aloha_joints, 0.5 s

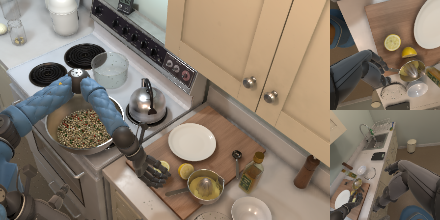R joints 130 33 -65 123 -87 101 -19, 386 -55 419, 36 70 -62, 68 -65 -33, 96, tips 17 -13 122, 29 106 124, 6 107 125, -18 107 121. L joints 103 57 -99 113 -111 59 44, 597 247 128, 90 -30 -32, 30 -10 95, 20, tips 17 -29 123, 25 -65 124, 6 -65 125, -14 -65 121. Torso joints 363. Camera 569 -510 1272, 1 68 -73, 100 5 6
[1.790, 0.990, -1.736, 1.965, -1.936, 1.033, 0.776, 0.20, 0.017, -0.029, 0.123, 0.025, -0.065, 0.124, 0.006, -0.065, 0.125, -0.014, -0.065, 0.121, 2.262, 0.584, -1.140, 2.155, -1.520, 1.759, -0.333, 1.00, 0.017, -0.013, 0.122, 0.029, 0.106, 0.124, 0.006, 0.107, 0.125, -0.018, 0.107, 0.121, 0.363]

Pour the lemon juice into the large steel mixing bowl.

[1.702, 0.945, -1.805, 1.901, -2.056, 0.927, 0.838, 0.21, 0.017, -0.029, 0.123, 0.025, -0.065, 0.124, 0.006, -0.065, 0.124, -0.015, -0.066, 0.121, 2.269, 0.581, -1.136, 2.147, -1.515, 1.763, -0.337, 1.00, 0.017, -0.013, 0.122, 0.029, 0.106, 0.124, 0.006, 0.107, 0.125, -0.018, 0.107, 0.121, 0.360]
